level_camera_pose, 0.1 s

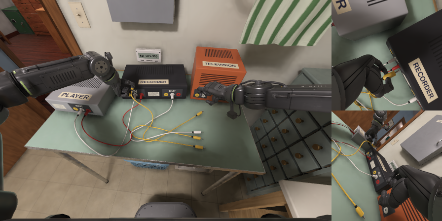R 160 390 392, -20 91 36, -70 -39 59, 13, tips 15 21 91, 14 58 91, 5 37 62, -8 34 55, -18 33 50. L -151 405 469, 80 52 31, 55 -84 0, 2, tips 15 -28 90, 16 -48 92, 6 -38 53, -8 -34 48, -18 -35 44. Base. Head 0 50. Camera 528, 0 77 64, 100 0 0
R540598348480591536430461559013t500500500i500500500m500500500r500500500l500500500 L462601367580552531555416500002t500500500i500500500m500500500r500500500l500500500 B500500500 E500500

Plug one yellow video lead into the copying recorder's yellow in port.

R540597348480591536430461559013r500500499l500500499 L462601367580552531555416500000t502484491i503515491l501501501 B512496537
